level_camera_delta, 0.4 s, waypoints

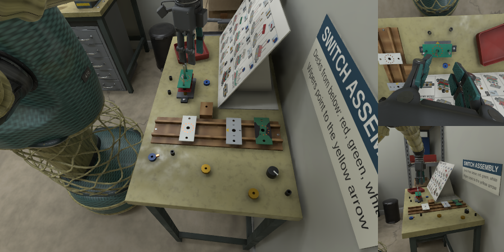R -24 379 568, 0 100 0, 43 0 90, 50. Camera 521, -7 80 60, 100 8 0

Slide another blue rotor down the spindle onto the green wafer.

R542524510500570500488
